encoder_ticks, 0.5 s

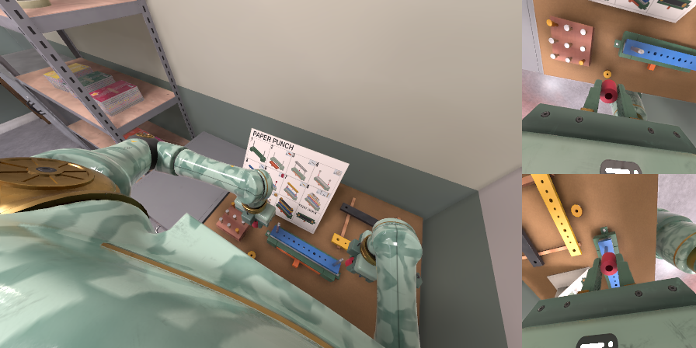R joints 3 1 -21 112 66 -152 -5, 320 -133 212, -1 0 -100, -100 -1 1, 25. L joints 45 48 -82 129 84 -106 112, 265 177 243, 1 -1 -100, 0 -100 1, 27. Torso joints 620. Base. Camera 77 41 789, 53 33 -78, 53 -85 0
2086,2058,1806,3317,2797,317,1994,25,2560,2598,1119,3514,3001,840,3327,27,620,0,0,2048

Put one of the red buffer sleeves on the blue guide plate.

2122,2059,1769,3261,2761,382,1981,19,2559,2599,1119,3514,3001,841,3325,19,620,0,0,2048
